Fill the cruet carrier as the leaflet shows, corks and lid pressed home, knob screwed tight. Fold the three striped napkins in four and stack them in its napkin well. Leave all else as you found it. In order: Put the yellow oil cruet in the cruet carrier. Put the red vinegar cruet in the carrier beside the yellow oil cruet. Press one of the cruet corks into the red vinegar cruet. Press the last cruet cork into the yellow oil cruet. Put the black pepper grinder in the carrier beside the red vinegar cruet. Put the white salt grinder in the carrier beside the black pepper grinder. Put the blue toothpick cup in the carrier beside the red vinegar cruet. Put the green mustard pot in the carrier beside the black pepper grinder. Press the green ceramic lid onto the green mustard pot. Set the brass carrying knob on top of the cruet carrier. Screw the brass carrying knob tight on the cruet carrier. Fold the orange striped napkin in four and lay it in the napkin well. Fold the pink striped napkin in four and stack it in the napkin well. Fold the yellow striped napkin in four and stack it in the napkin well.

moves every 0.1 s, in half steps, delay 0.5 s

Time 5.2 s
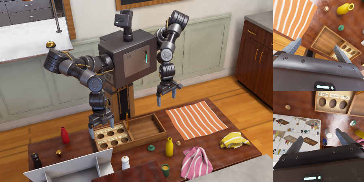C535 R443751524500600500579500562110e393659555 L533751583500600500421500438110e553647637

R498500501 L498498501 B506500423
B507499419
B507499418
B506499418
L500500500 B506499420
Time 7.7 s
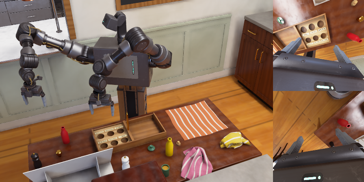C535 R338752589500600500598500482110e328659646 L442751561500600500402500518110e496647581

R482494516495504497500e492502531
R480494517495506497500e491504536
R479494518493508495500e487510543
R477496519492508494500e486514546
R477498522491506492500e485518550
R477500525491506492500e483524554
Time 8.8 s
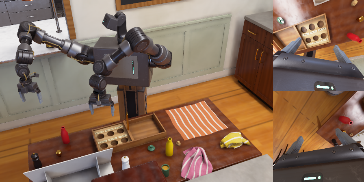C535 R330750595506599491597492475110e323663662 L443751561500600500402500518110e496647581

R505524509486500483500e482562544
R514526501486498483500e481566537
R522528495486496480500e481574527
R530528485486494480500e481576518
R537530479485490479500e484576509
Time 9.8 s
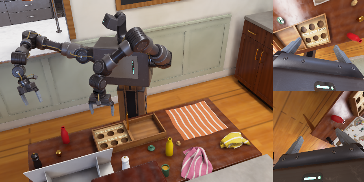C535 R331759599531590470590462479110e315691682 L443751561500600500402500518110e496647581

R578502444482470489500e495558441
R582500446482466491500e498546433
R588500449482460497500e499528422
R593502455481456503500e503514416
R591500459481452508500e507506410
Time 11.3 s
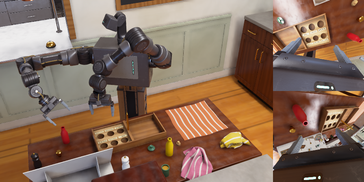C535 R383764571560579487562465570110e316707635 L443751561500600500402500518110e496647581

R487488500490464532500e538420468
R480486501492468531500e537424476
R474484501493472529500e535428483
R470482502495476528500e534434487
R467482502495480525500e533438493
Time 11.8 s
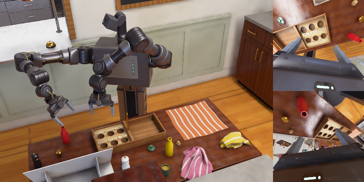C535 R389763570542591499536485592110e324691621 L443751561500600500402500518110e496647581

R469480500497482524500e530444495
R469480500497484521500e530450498
R472480501497486518500e527454501
R474484501499490514500e521462503
R480486501500492513500e518470500
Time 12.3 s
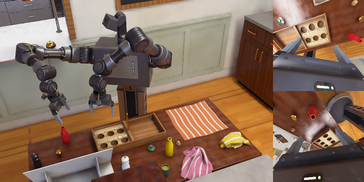C535 R383759570519598501514496599110e333674617 L443751561500600500402500518110e496647581

R483490501501496510500e514480501
R489492499498496507500e510486502
R494496500
hold
hold
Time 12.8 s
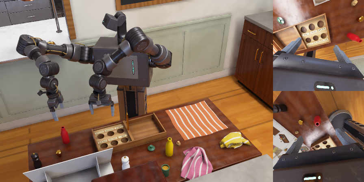C535 R376755570504600500503500600110e338664617 L443751561500600500402500518110e496647581

hold
R500502500501500502462 L513500497500496500462
R503506500e495512494 L529498494500492500500
R503512500e492520491 L555498487500484500500
R504518499e489526491 L577496482500478500500
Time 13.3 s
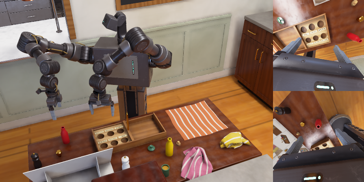C535 R374754570500600500500500600110e339662617 L443751561500600500402500518110e496647581

R504520499500498500500 L590496479500474500500
R504522499 L594498478500472500500
R504522499 L597502478500474500500e584496476
R503522500500498500500 L598508480500474500500e591508468
R504522499 L595516482500478500500e597524460
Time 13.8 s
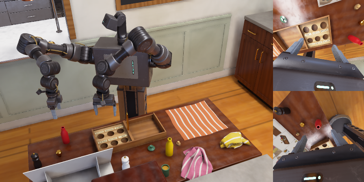C535 R374756570500600500501500600072e339665616 L451751558500600500400500508082e503645579

R503522497500496500500 L594522481500478500500e600536457
R504522499 L595524479502480499500e598540464
R504522499 L595522479502480499500e596540471
R503522500500498500500 L595522482499480498500e595540479
R502522499e494524490 L595524482499480498500e598544482
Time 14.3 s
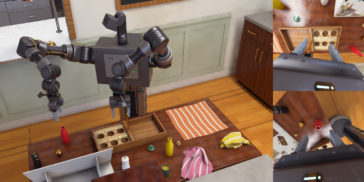C535 R375761570500600500499500600072e338668613 L474752553499600500401499487072e525645572

R503522500500498500500e492530491 L595524482499480498500e596544489
R502522499500498500500e492530491 L597524481500480500500e595548495
R503522497 L597522481500478500500e596548502
R504522499500498500500 L597524481502478499500e592554503
R504522499 L595524482500480497500e589554509
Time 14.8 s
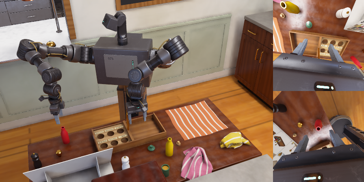C535 R376767570500600500497500600072e338672611 L497757548500600500404500471072e548655565

R503522500500498500500 L594524481499480498500e580544516
R502524499500498500500 L589528482499482498500e571534521
R502522499500496500500 L581534484500482500500e557530520
R503522500 L558548490500488500500e539542506
R503520500500498500500 L536560493500492500500e529558494
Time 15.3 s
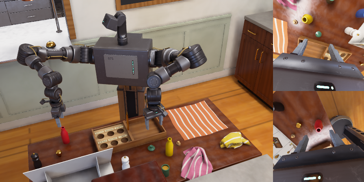C535 R377772569500600500495500600072e337677608 L520763543500600500411500454072e571668565

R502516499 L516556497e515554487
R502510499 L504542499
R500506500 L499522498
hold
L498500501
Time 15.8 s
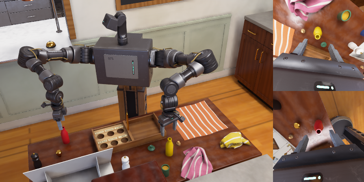C535 R377777569500600501493499600072e338680606 L536773540500600500417500444072e584678568

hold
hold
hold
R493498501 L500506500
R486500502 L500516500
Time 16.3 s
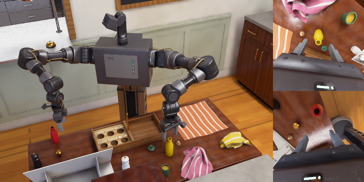C535 R377779569500600500493500600072e338681606 L537779539500600500417500444072e585683566

R473500502 L501532502
R463502503 L500546500
R453502503 L500556500
R447502503 L500558500
R450500503 L500556503
R453500503e474520528 L500552503
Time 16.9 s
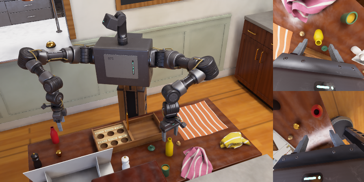C535 R376779569500600500493500600072e336681607 L537781539500600500417500444072e585685565

R464500501e478522521 L501542502
R476502502 L500528500
R487500500 L500514500
hold
hold
